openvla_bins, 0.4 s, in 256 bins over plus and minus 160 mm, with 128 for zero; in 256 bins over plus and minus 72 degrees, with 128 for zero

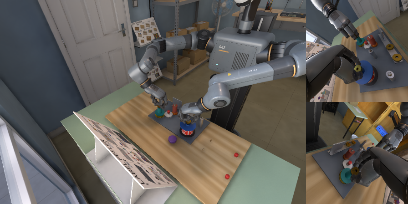R 35 13 855, 6 77 63, 91 22 -36, 24, tips 17 26 124, 25 67 125, 6 67 125, -13 40 66. L 175 90 742, 7 77 63, 87 26 -41, 18, tips 17 -29 123, 25 -65 124, 6 -63 124, -13 -41 62. Base. Camera 662, -6 -77 -64

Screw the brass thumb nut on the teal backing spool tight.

128 128 128 128 121 123 15 128 134 126 127 124 127 128 124 127 128 128 128 128 128 128 128 128 128 10 127 131 130 129 125 129 128 126 129 128 128 126 128 128 128
